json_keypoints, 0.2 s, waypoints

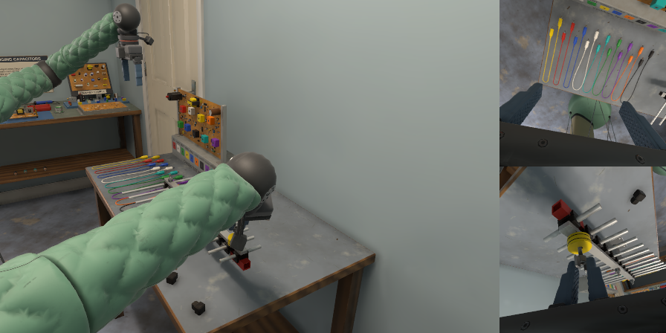R 774 -174 172, 0 62 -79, -100 0 0, 13. L 491 535 368, 0 0 -100, 47 -88 0, 110. Camera 674 -834 577, 17 91 -38, 98 -17 3
{"right": {"points": [774.1, -247.8, 266.6, 790.2, -173.8, 172.1, 757.2, -173.9, 172.2]}, "left": {"points": [491.6, 534.6, 487.7, 521.7, 477.5, 367.5, 461.1, 592.5, 367.9]}}

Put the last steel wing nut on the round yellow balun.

{"right": {"points": [774.8, -247.8, 262.5, 784.6, -173.8, 168.0, 764.2, -173.8, 168.1]}, "left": {"points": [491.6, 534.4, 487.8, 521.7, 477.2, 367.6, 461.2, 592.3, 368.0]}}
